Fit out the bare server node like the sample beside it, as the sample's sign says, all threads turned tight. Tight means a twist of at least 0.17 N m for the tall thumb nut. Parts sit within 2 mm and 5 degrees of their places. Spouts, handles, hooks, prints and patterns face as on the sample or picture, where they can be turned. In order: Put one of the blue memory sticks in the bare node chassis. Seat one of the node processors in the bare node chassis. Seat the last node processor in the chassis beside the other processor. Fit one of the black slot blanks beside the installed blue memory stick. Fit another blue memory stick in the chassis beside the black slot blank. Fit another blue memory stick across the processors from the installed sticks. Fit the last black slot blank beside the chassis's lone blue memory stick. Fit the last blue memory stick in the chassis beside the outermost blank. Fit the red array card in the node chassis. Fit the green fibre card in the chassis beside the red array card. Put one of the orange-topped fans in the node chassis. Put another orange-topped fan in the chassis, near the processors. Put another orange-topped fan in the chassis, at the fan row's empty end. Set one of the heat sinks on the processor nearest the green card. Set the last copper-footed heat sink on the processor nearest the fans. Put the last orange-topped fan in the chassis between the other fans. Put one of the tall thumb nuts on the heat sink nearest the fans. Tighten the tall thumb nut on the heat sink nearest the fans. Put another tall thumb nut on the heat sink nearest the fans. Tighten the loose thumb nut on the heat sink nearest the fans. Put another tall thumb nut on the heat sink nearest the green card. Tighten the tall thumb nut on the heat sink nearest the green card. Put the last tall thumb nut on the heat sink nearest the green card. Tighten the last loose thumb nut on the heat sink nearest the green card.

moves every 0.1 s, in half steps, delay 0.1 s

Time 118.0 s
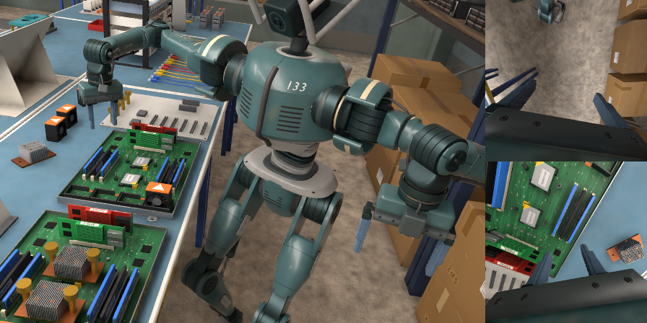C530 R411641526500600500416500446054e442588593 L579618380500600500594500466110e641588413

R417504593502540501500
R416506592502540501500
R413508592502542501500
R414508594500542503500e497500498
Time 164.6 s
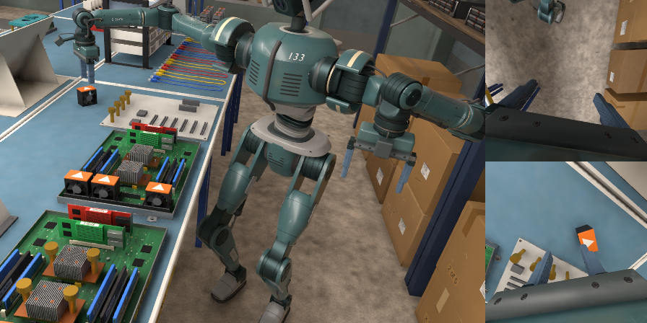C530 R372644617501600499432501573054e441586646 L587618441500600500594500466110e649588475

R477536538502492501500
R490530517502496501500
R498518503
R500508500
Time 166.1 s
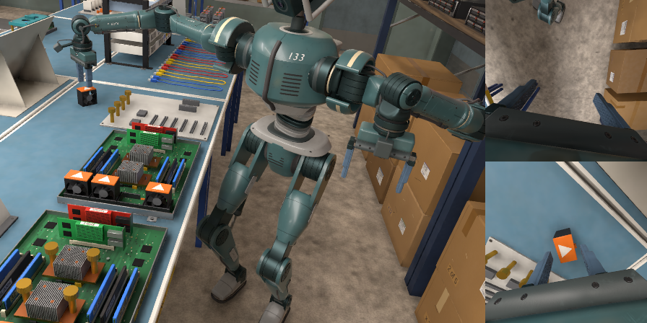C530 R368651623500600500428500570054e439587644 L587618441500600500594500466110e649588475

R506524502
R503528502500498500500
R502526501
R500522500
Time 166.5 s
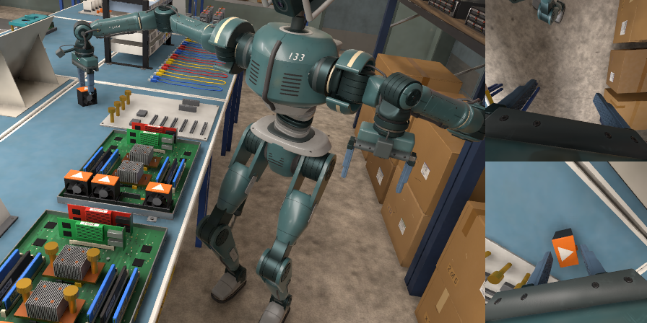C530 R368657624499600500427500568054e440587645 L587618441500600500594500466110e649588475

R500518500
R500512500500500500460
R500506500500500500460
R500502500500500500460
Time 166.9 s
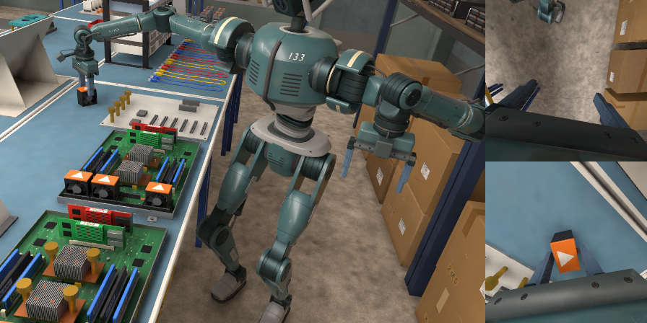C530 R368660624499600500427500568045e439587644 L587618441500600500594500466110e649588475

R500500500500500500460
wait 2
R500498500
R500490500
R501478496
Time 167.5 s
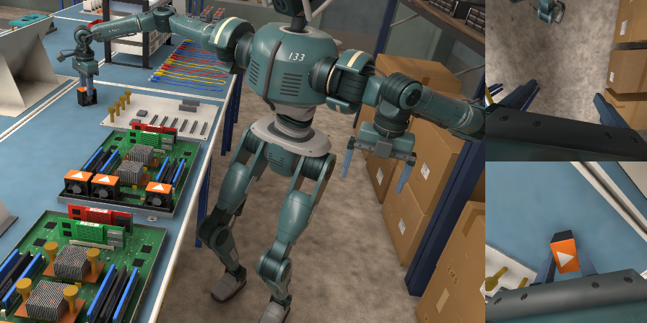C530 R368660624499600500427500568037e439587644 L587618441500600500594500467110e649588475

R506460485500502500500e507502510
R514444471500506500500
R527438446500510500500
R539438422498512499500
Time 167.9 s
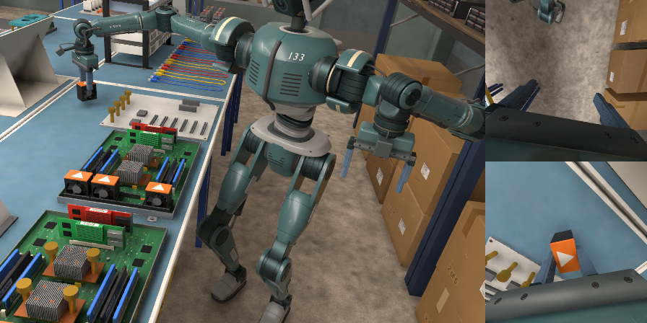C530 R370652621499600500428499570037e441587646 L587618441500600500594500466110e649588475

R548446407498514499500
R553454397498518499500
R555462391500518497500
R556468390500518497500
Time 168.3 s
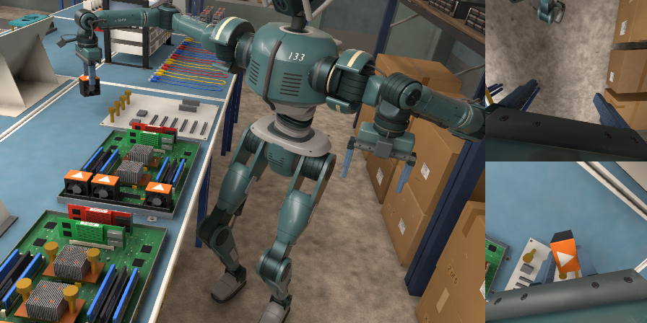C530 R380640601499600500437500577037e441586646 L587618442500600500594500467110e649588475

R557474388500518500500
R556478390500520500500
R556482390500520497500
R557484388500518497500
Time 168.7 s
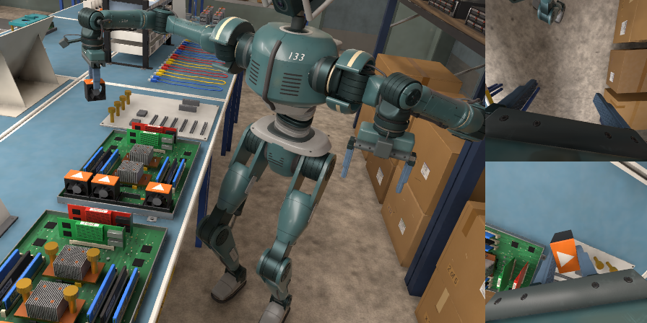C530 R392634577499600500448499585038e435588639 L587618441500600500594500467110e649588475

R557484388498518499500
R556486390498520499500
R557490388500520500500e465510412
R557492388500520500500e471506404
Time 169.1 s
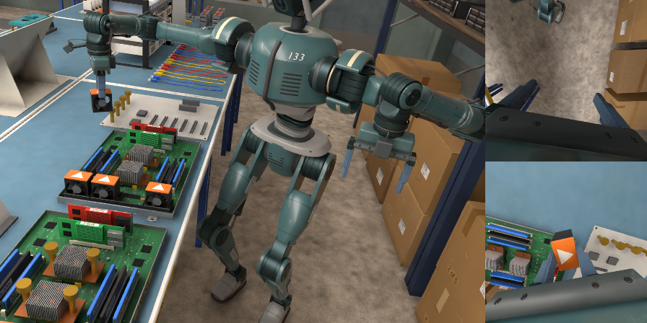C530 R406630550500600500463500593037e425593618 L587618442500600500594500466110e649588475

R557492388498520499500e478508402
R556496390498520499500e484506399
R556498390500518500500
R557500388500518500500
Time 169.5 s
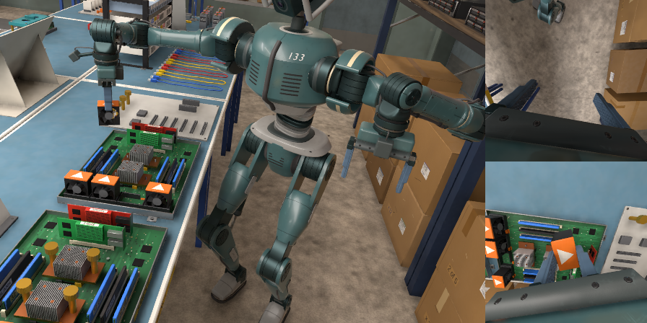C530 R419629525500600500477500597037e421594595 L587618442500600500594500466110e649588475

R557502388498520499500
R557504388498520499500e517486391
R556508390500518500500e526482393
R554512388499518502500e535488394
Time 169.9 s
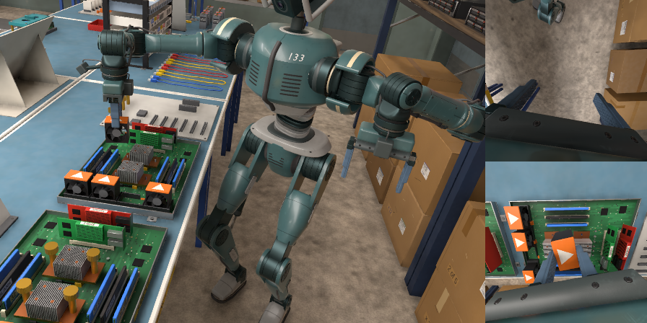C530 R430629503500600500489500599037e423593576 L587618441500600500594500466110e649588475

R554518388497518500500
R553526393498518499500
R546546410500516500500
R534566433499512502500
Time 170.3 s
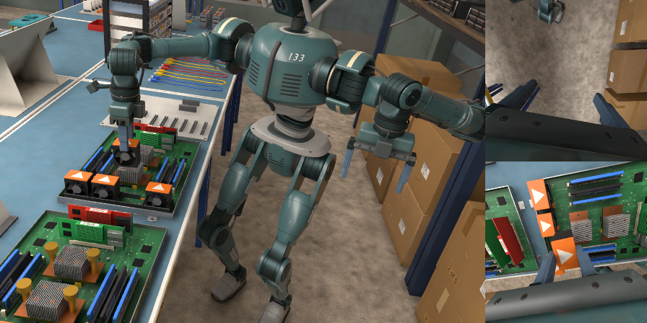C530 R442633479500600500503500600037e433592553 L587618441500600500594500466110e649588475

R517572463
R503570490
R497552500
R498532503
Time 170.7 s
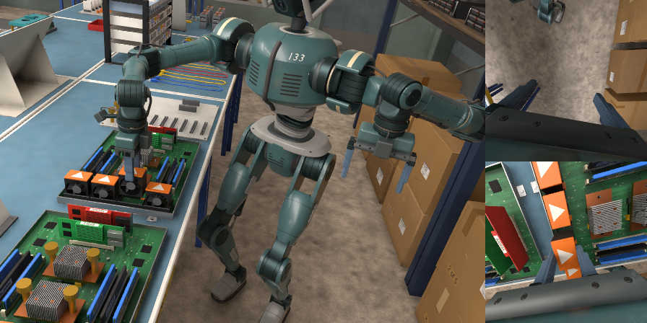C530 R447649470500600500509500600037e440600545 L587618441500600500594500466110e649588475

R499514502
hold
hold
R500502500
R501504498
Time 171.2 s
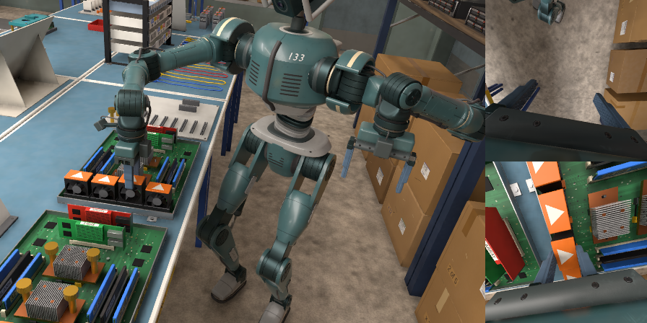C530 R447652470500600500508500600037e440600545 L587618441500600500594500466110e649588475

R501508498
R501512498
R501514498501500498500
R500516500
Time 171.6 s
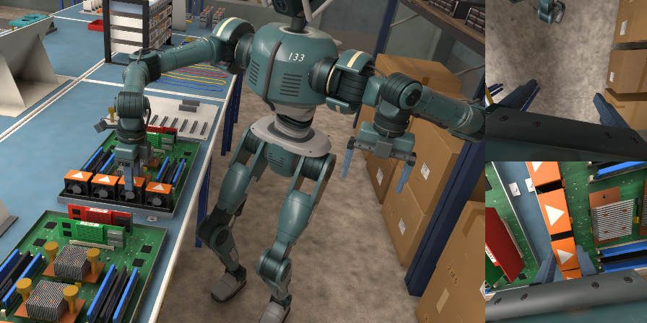C530 R447653470499600500508500600037e440601545 L587618442500600500594500466110e649588475

R500516500
R500516500
hold
hold
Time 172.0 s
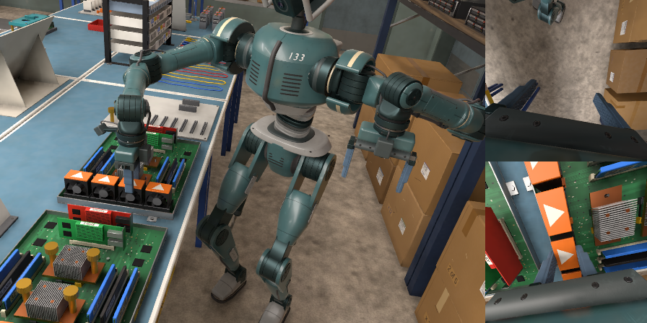C530 R447655470499600500508500600037e440602545 L587618442500600500594500467110e649588475

R500512500
R500506500
R500496500
R500486500
R500480500
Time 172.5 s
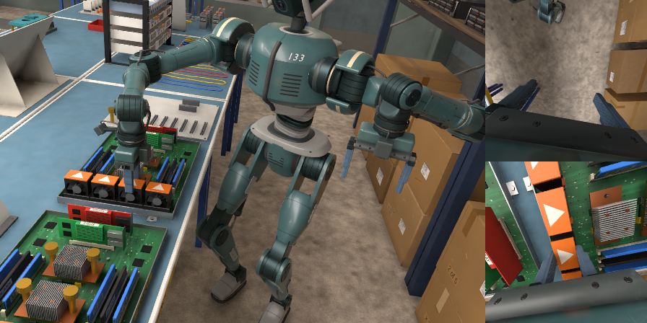C530 R447654470500600500508500600037e440601545 L587618441500600500594500467110e649588475

R500482500
hold
hold
hold
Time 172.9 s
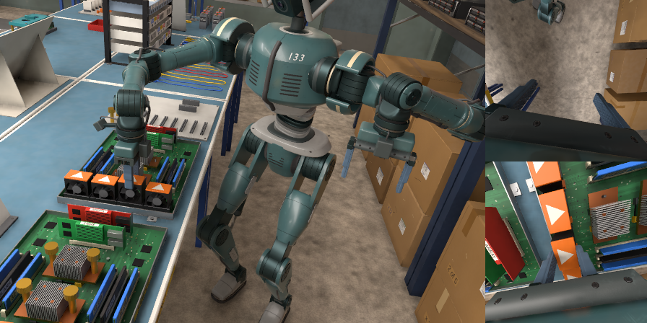C530 R447652470500600500508500600037e440600545 L587618441500600500594500466110e649588475

hold
R501502498
R501506498
R500512500
R500516500
R500516500
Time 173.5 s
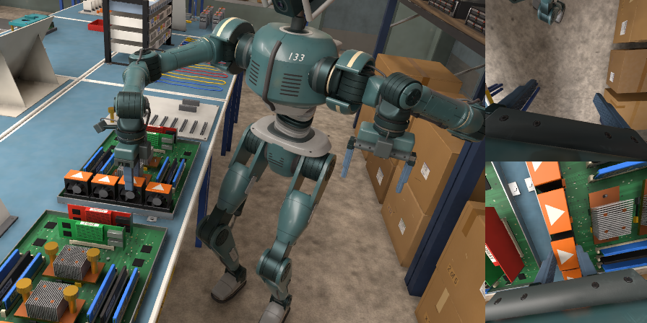C530 R447654470500600500508500600037e440601545 L587618441500600500594500466110e649588475

R500514500499500502500
R500514500
hold
R500512500
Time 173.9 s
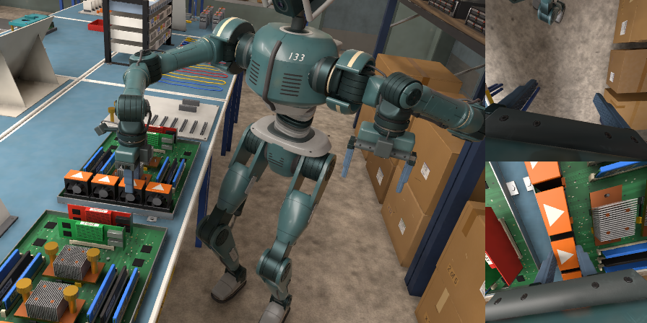C530 R447655470499600500508500600037e440602545 L587618442500600500594500467110e649588475

hold
hold
R500508500
R500504500
hold
R499502502
R502502501
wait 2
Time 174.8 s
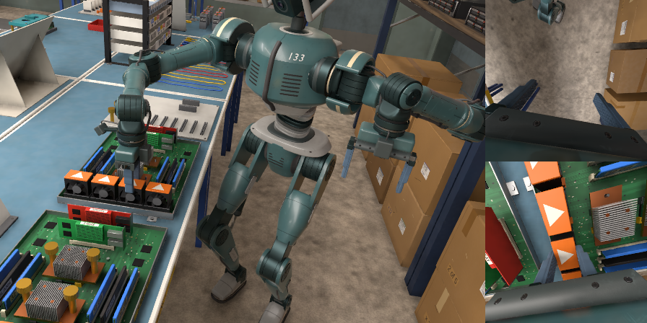C530 R447655470499600500508500600037e440602545 L587618441500600500594500467110e649588475

R501502498
hold
hold
R500502497
hold
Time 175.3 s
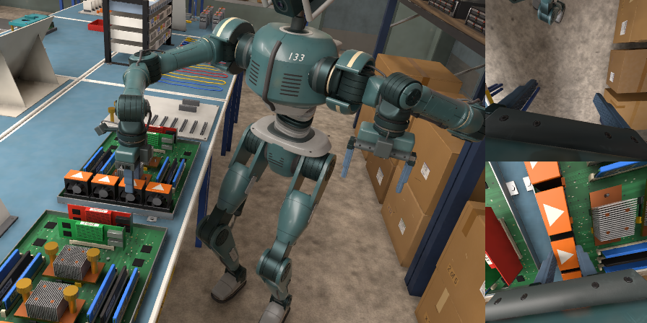C530 R447655470499600500508500600037e440602545 L587618442500600500594500466110e649588475

R498502499
R497502500
R499502502
hold
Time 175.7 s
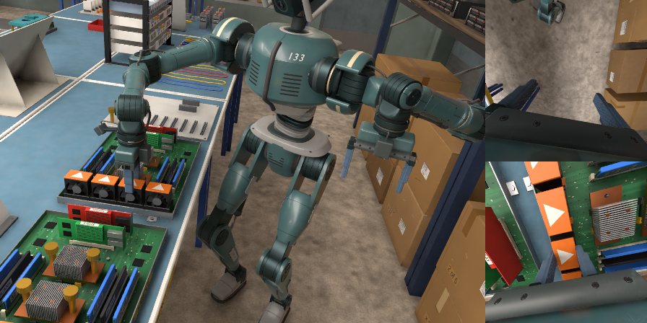C530 R447655470499600500508500600037e440602545 L587618441500600500594500467110e649588475

R502502501
R502504501
R502508501
R500512500
hold
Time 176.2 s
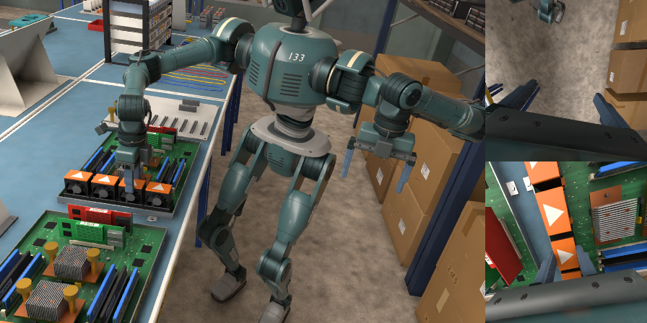C530 R447655470499600500508500600037e440602545 L587618442500600500594500466110e649588475

hold
R500522500
R500530500
R500536500
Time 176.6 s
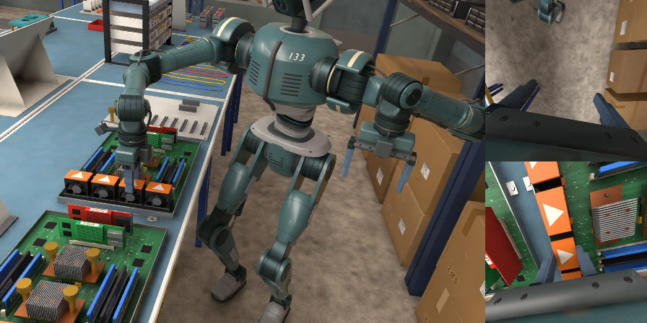C530 R447655470499600500508500600037e440602545 L587618442500600500594500466110e649588475

R500542500
R500546500
R500548500
R500550500
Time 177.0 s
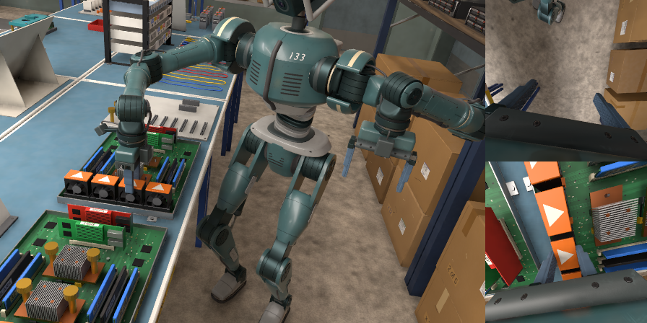C530 R447655470499600499508501600038e440602545 L587618442500600500594500466110e649588475

R500548500
R500536500
R500522500
R500506500
R501494498
R501490498
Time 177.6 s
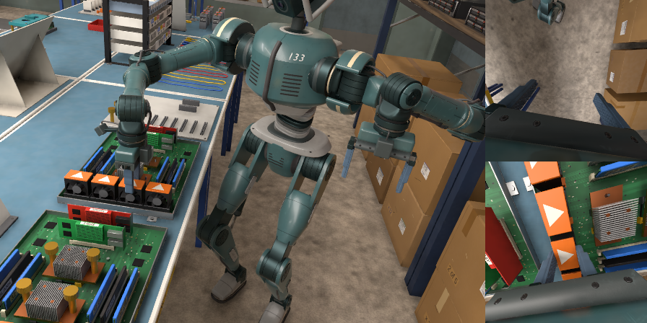C530 R447655470499600499508501600037e440602545 L587618442500600500594500467110e649588475

hold
hold
R501490498501500498513
hold
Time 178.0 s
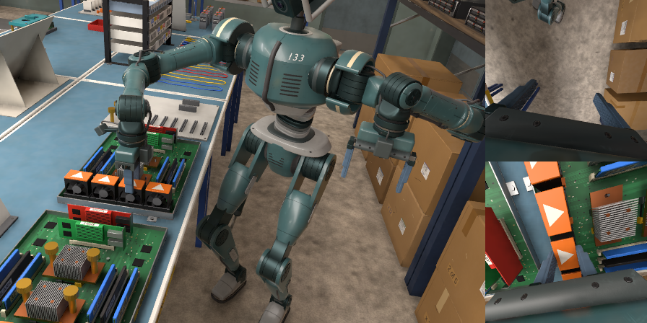C530 R447655470499600499509501600037e440602545 L587618441500600500594500467110e649588475

hold
hold
R499502502
R499494502
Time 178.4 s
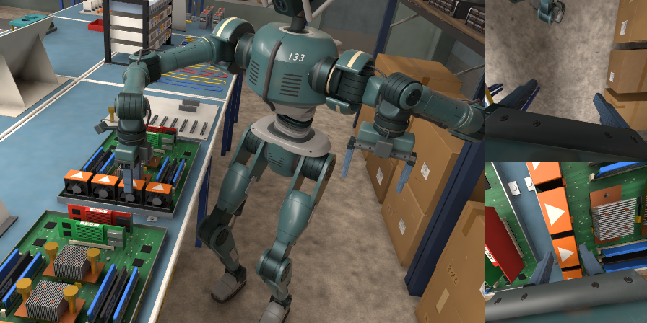C530 R447654469500600500508500600050e440601545 L587618441500600500594500466110e649588475

R499482504
R494470518500492500500
R484464538500482500486
R474466566500470500500
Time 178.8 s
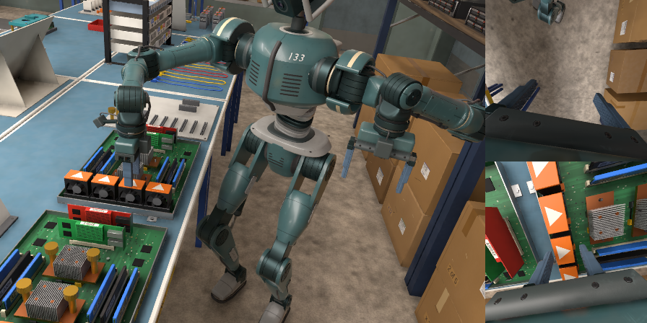C530 R446649472500600500504500600050e439600546 L587618441500600500594500466110e649588475

R468474588500458500500
R462482603500452500500
R460486609501450498500
R460490609501448498500
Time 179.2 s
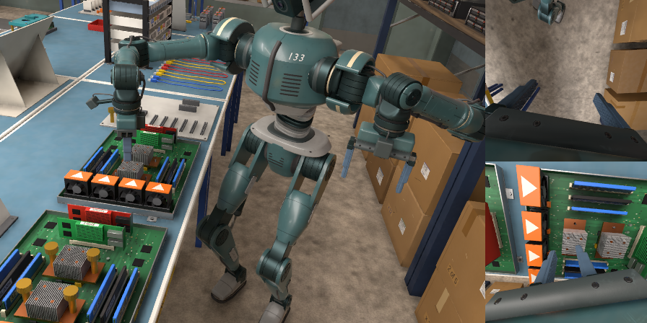C530 R438643492499600499473501596036e428598564 L587618441500600500594500466110e649588475

R460494609501448498500
R459496611500448500500
R459496611500448500500
R460498609500448500500
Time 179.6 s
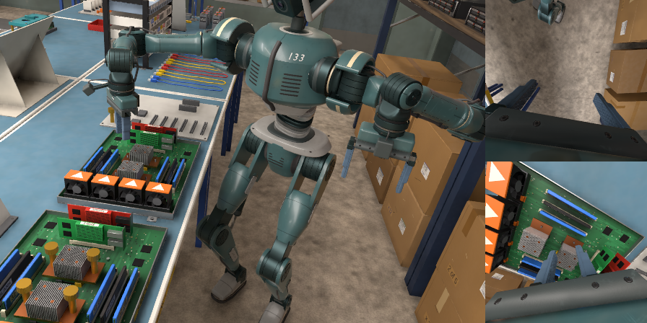C530 R428642519500600499434501575036e421596594 L587618441500600500594500467110e649588475

R460500609500448500500
R460502609503450500500
R458502608503450500500
R458504608500448500500
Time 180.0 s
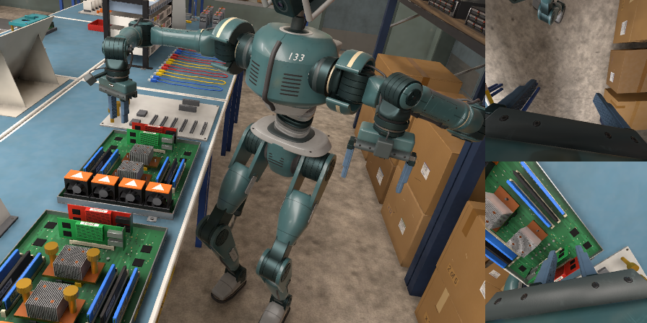C530 R419642543500600500410500545036e425594619 L587618441500600500594500467110e649588475

R458506608500448500500
R461510608500448500500
R459512607500448500500
R459516604502450501500
